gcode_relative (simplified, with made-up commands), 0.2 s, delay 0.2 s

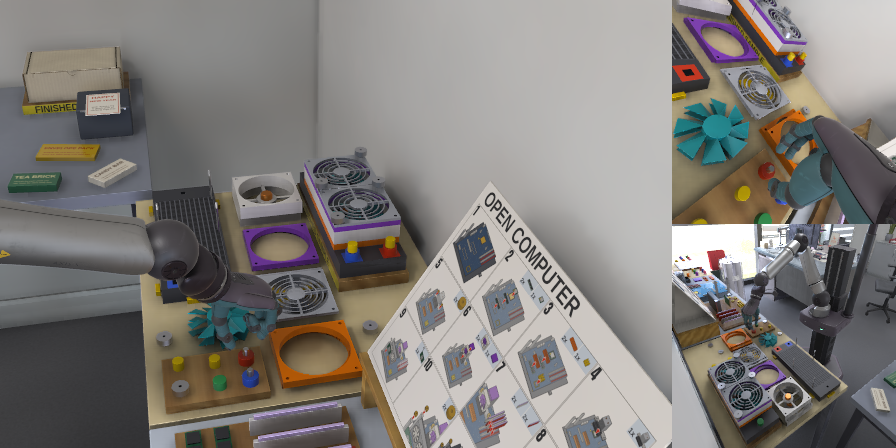R 511 -131 68, 0 0 -100, 97 23 0, 34, tips 15 23 124, 24 71 125, 6 71 125, -10 40 66, -21 39 60. Base. Camera 245 -1001 848, 36 76 -54, 91 -41 2

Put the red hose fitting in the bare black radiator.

G91 G1 X0.1 Y0.3 Z-15.6 A0.0 B0.0 C0.0 S33.7
